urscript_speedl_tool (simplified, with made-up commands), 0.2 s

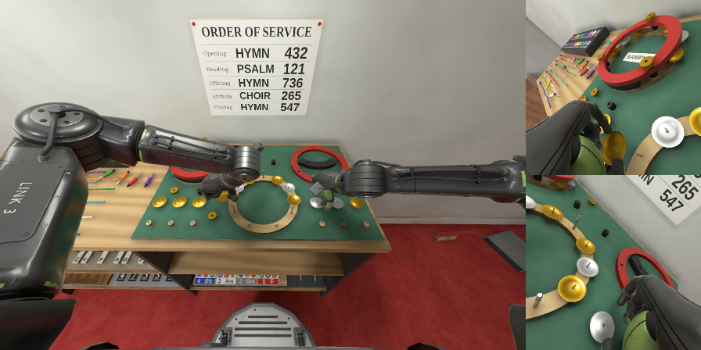R 183 470 349, -1 100 0, -20 0 98, 30, tips 15 16 107, 16 78 107, 6 44 74, -10 40 66, -22 39 59. L -130 457 345, -2 100 0, 91 1 -42, 23, tips 17 -21 107, 17 -73 108, 6 -45 64, -10 -42 58, -22 -41 52. Base. Head 0 46. Camera 515, 0 72 70, 100 0 0

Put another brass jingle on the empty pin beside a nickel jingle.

right: speedl(in_tool([-0.001, 0.001, 0.002, 0.00, 0.00, 0.00]), a=5)
right: rq_move(174)
right: set_thumb([0.000, 0.000, 0.000])
right: set_index([0.000, 0.000, 0.000])
right: set_middle([0.000, 0.000, 0.000])
right: set_ring([0.000, 0.000, 0.000])
right: set_little([0.000, 0.000, 0.000])
left: speedl(in_tool([0.072, 0.079, 0.013, 0.00, 0.00, 0.00]), a=5)
left: rq_move(234)
left: set_thumb([0.000, 0.000, 0.000])
left: set_index([0.000, 0.000, 0.000])
left: set_middle([0.000, 0.000, 0.000])
left: set_ring([0.000, 0.000, 0.000])
left: set_little([0.000, 0.000, 0.000])
set_base([0.000, 0.000, 0.00])
set_head([0.00, 0.00])
